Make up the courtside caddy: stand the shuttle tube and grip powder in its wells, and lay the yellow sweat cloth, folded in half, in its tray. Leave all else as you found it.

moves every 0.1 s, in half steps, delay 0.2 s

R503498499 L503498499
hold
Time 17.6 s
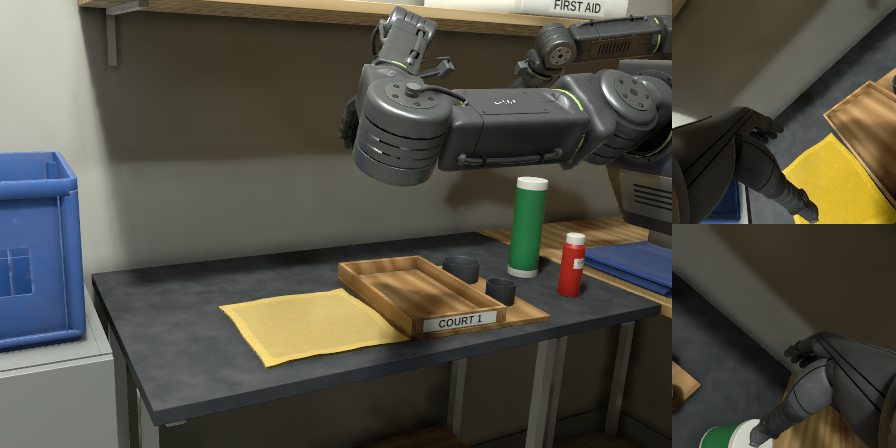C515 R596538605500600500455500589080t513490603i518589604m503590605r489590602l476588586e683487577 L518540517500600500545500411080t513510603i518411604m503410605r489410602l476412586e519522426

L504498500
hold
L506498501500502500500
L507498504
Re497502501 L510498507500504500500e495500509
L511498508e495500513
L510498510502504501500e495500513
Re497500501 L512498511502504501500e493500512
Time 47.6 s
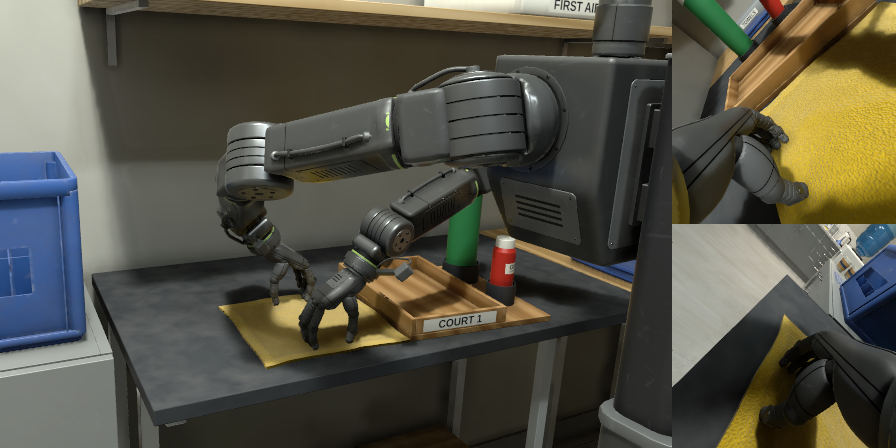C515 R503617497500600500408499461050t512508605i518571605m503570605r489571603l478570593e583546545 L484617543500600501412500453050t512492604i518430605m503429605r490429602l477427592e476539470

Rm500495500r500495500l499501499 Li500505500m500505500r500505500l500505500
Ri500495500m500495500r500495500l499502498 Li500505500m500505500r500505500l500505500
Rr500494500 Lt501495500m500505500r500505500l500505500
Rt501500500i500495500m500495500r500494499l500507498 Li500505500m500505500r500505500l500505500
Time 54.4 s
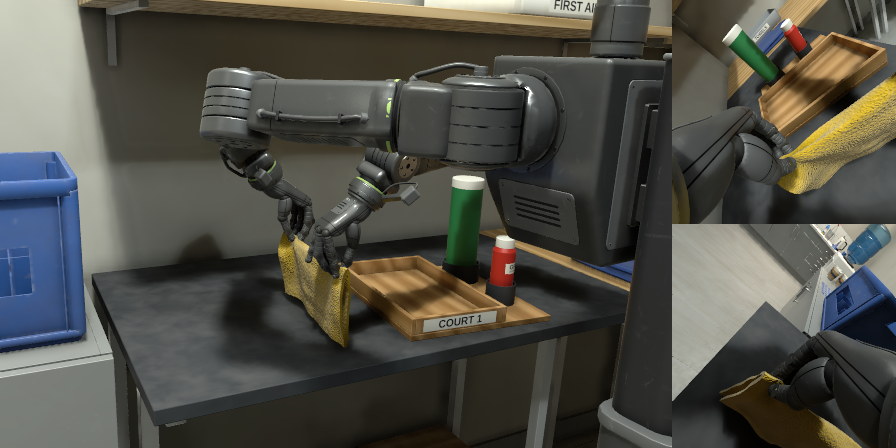C515 R504584498501600500408501461000t514532604i521544606m504544605r489539602l476574592e585532551 L484584543499600501412500453004t513464603i517448606m503445604r489451602l477450592e470521464

R611464576 L611462576e543474580
R618486580501502494500 L624484585501504503500e553490590
R618502580503504495500 L632500585500506500500e564502596
R612516574 L629514581501508498500e570516597
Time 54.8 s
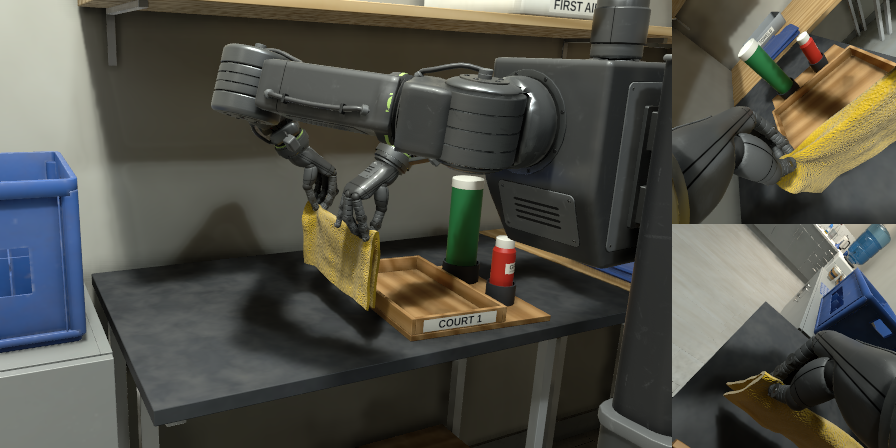C515 R518573508504600501409504460000t515532604i521544606m504544605r489539602l476574592e596522559 L497573552497600500411498454005t513464603i517448606m503445604r489451602l477450592e473514470

R593550559505502496500 L606548564e564532583
R575584543 L581582548
R564598532503500495500 L568596534
R566592529506500494500 L566590529503502499500
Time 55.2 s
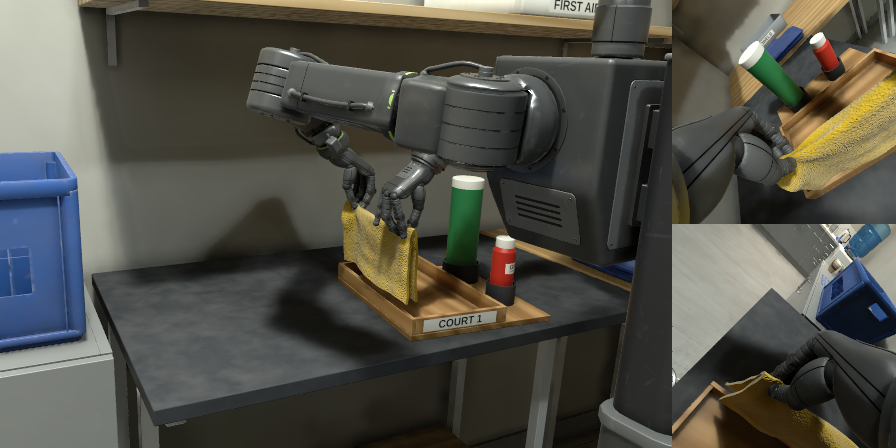C515 R534576519505600503408506461000t514532604i521544606m504544605r489539602l476574592e614522565 L515576565498600500410498457004t513464603i517448606m503445604r489451602l477450592e483514484

R572582527506502494500 L572580527
R574578527506502494500 L574576527
R575576525505502496500 L576574527501502498500
R574576527505502496500 L573576528e572554543
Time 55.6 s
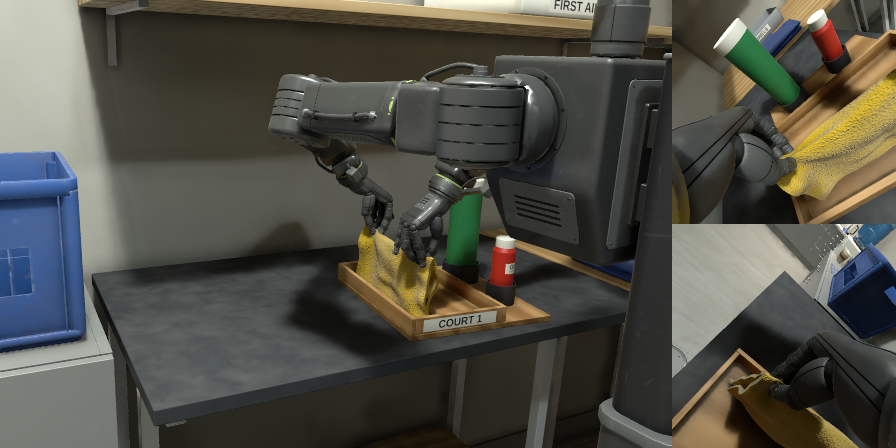C515 R544590524508600505408509462000t514531604i521544606m504544605r489539602l476574592e624529566 L525590570498600500409499458004t513464603i517448606m503445604r489451602l477450592e490523491

R574576527505500496500 L572576527
R572576527506500494500 L570574526500502500500
R565568524 L565566524
R556558519505500496500 L554556518
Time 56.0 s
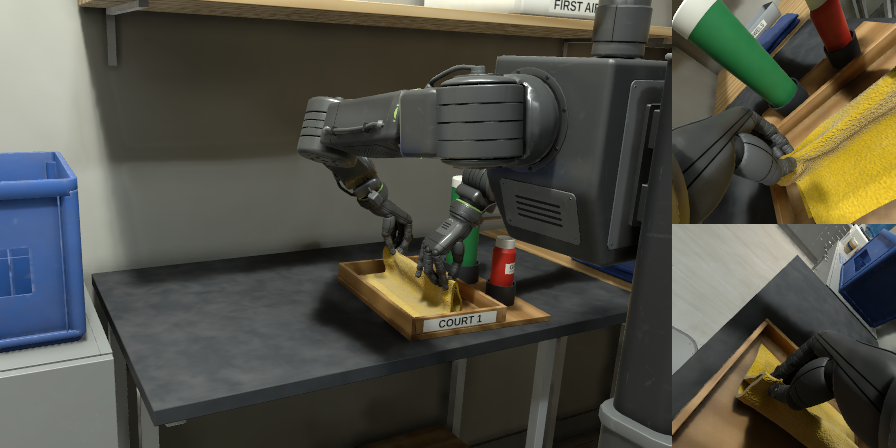C515 R556603529510599507408512463000t514531604i521544606m504544605r489539602l476574592e637535565 L538603575499600500409499458004t513464603i517448606m503445604r489451602l477450592e503534499

R537538511 L537538511
hold
hold
L499500497503500499500
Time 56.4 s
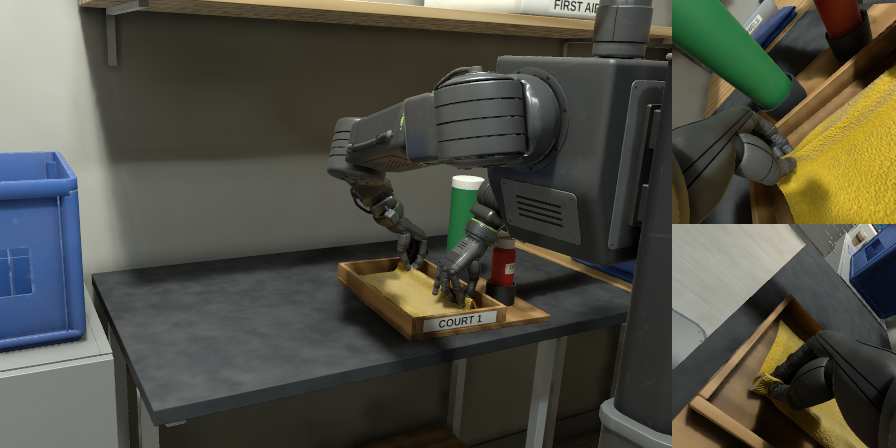C515 R563611532512599509408514463000t514531604i521544606m504544605r489539602l476574592e643537564 L545611577499600500409499459004t513464603i517448606m503445604r489451602l477450592e511539502

hold
L499498497
hold
Li500515495
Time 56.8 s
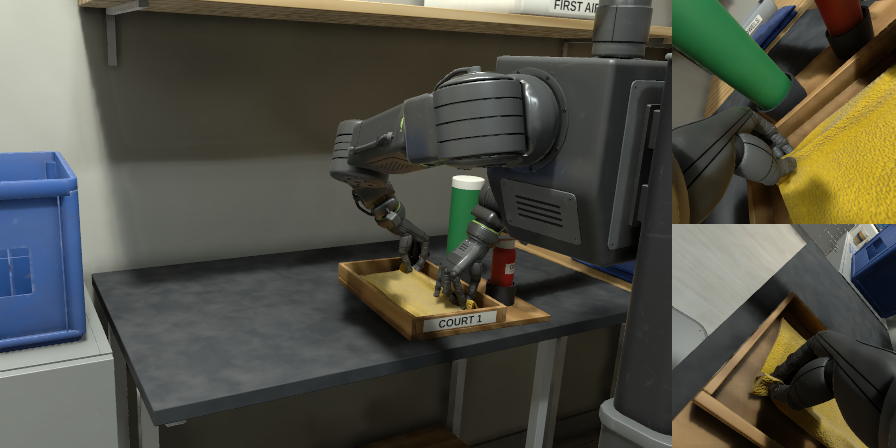C515 R564611532512599509408515463000t514531604i521544606m504544605r489539602l476574592e643538564 L545611578499600501409500459004t513464603i517448606m503445604r489451602l477450592e512540502

Rt500512495i497493497m499502499r500505501l501499500 L497498496t501493496i500508497m500498500r500495501l499496500e504512500
R497500496t499494500i498509501m499513501r499517502l500498500 Lt500511501i501495499m500492501r500491501l499490501e504514497
R496498495t498481500i499523500m499521500r499525502l501493500 L496498495t499523501i500485499m500488501r500482500l500486501
R496496495t499478501i498522499m500519501r500523500l500498499 L494496494t499525502i500483500l500488500
R496484495t500483500i498520497m500513500r501511499l500500499 L497484494l501490499e490504497
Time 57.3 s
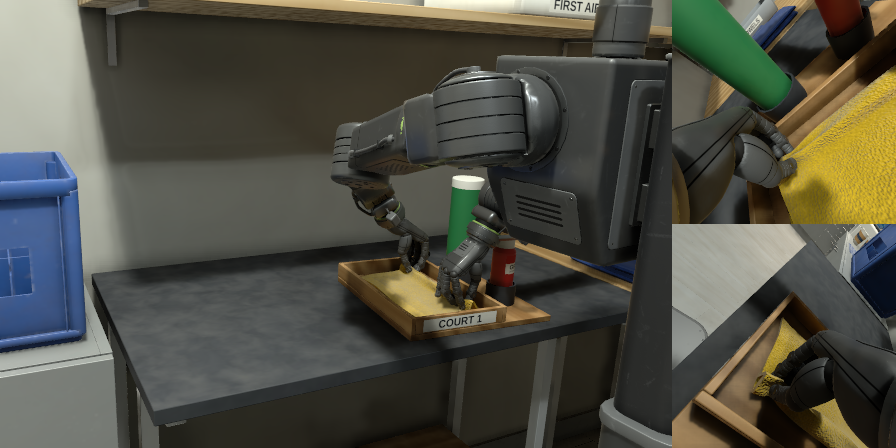C515 R564611532512599509408515463014t513526604i519552607m503555605r488553604l476570593e643538564 L545611578500600501409500459019t513472603i518444605m503438605r489442603l476441593e512541502

R497470496t500493500i497513497r501507498l500502499 L498470495t500508500i500496500r500496500e486500497
R497448496i498507498 L500448496t500502500r500498500l500496499
R498428499i500499501 L499428497
R499408497i501495501 L499404497
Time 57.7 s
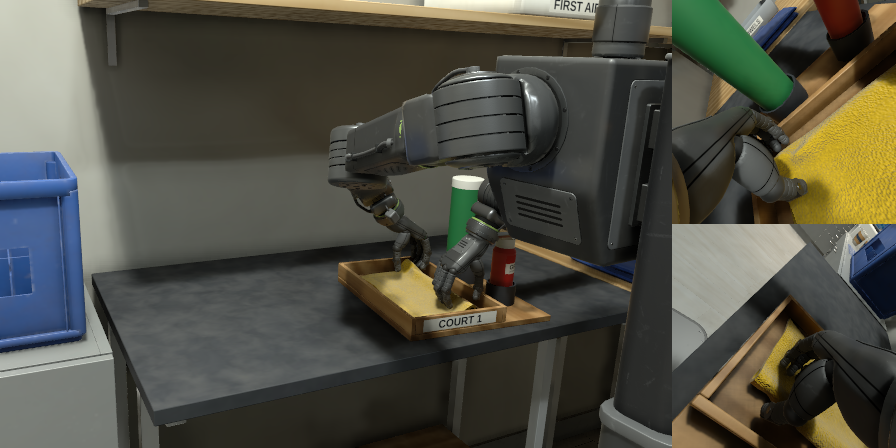C515 R563608531512599509408514463047t513510604i516573604m503567605r489567602l477570592e643536564 L544608577499600501409500459044t512490604i517432605m503433605r489432602l477431592e510541501

R501392498i501495501 L500388496
R499384497e512436507 L500382496
R500386496e509436505 L500384496
R500404496e505444503 L500402496e486442501
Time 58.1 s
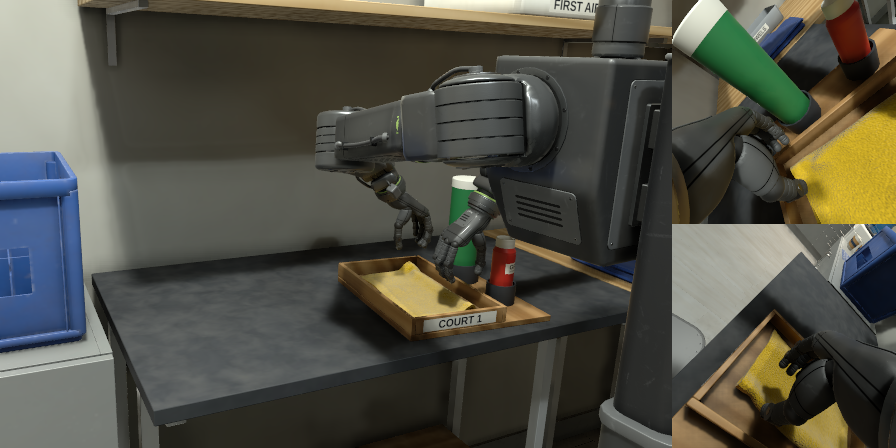C515 R563593532512599509408514463044t513510605i517568605m503568605r489568602l477570592e645528565 L544593578499600501409500459044t512490604i517432605m503433605r489432602l477430592e504533500

R499426497 L500424496
R501452498 L500452496
hold
L499490497
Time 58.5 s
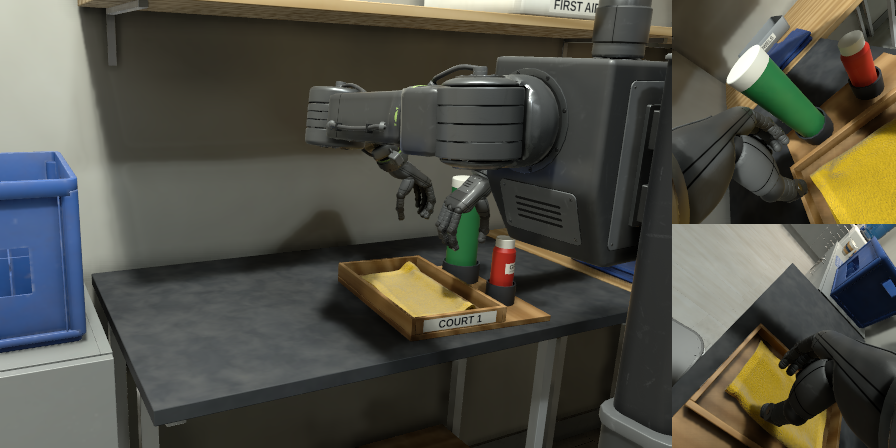C515 R563581532512599509408514463044t513510605i517567605m503568605r489568602l477570592e646522565 L544581577499600501409500459044t512490604i517432605m503433605r489432602l477430592e502526500

R499496497
hold
hold
hold
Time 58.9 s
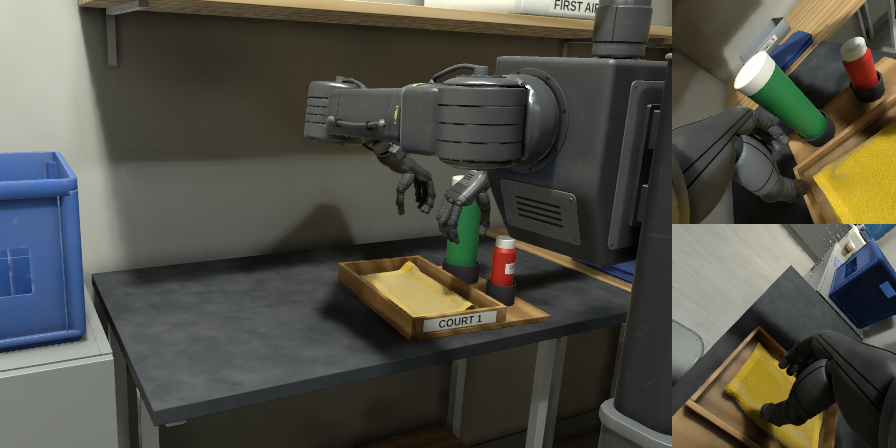C515 R563579532512599509408515463044t513510605i517567605m503568605r489568602l477570592e646520565 L544579578499600501409500459044t512490604i517432605m503433605r489432602l477430592e502524499

hold
R497500496 L498498495
R496500495 L497498494
hold
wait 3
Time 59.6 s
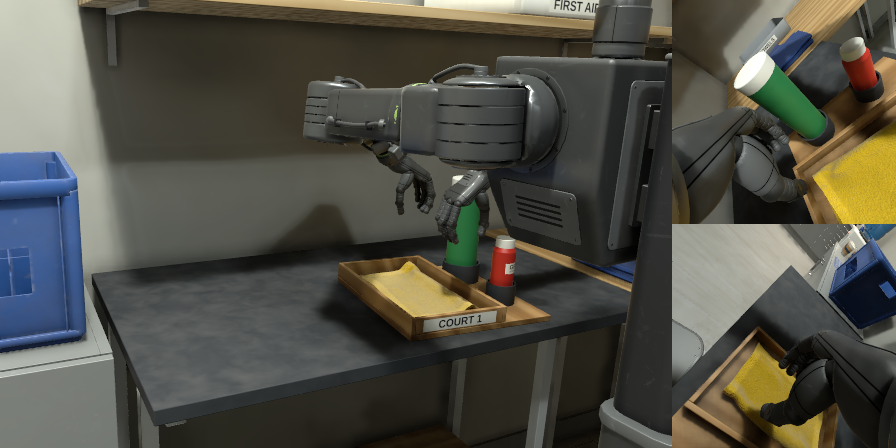C515 R563579531512599509408515463044t513510605i517567605m503568605r489568602l477570592e646520565 L544579577499600501409500459044t512490604i517432605m503433605r489432602l477430592e501524499

hold
hold
hold
hold
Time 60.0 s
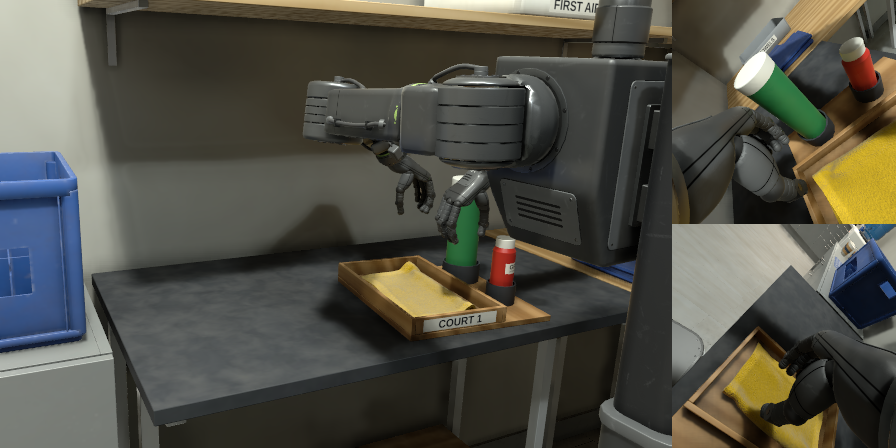C515 R563579531512599509408515463044t513510605i517567605m503568605r489568602l477570592e646520565 L544579577499600501409500459044t512490604i517432605m503433605r489432602l477430592e501524499

hold
hold
hold
hold
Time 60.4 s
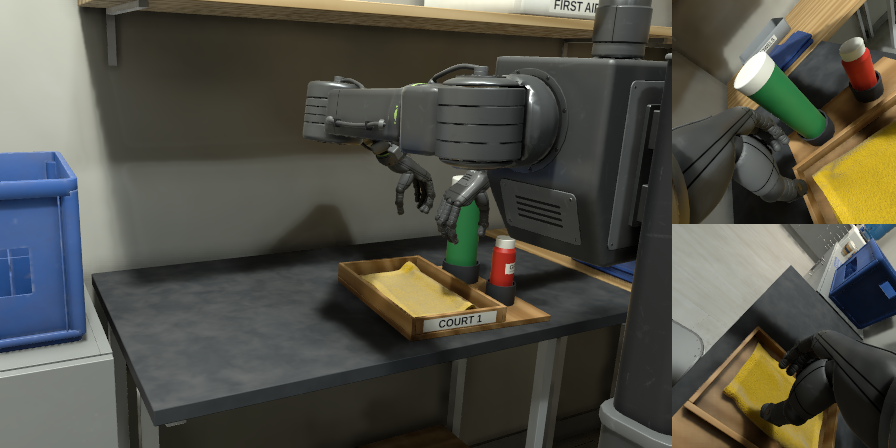C515 R562579531512599509408515463044t513510605i517567605m503568605r489568602l477570592e646520565 L544579577499600501409500459044t512490604i517432605m503433605r489432602l477430592e501524499

done
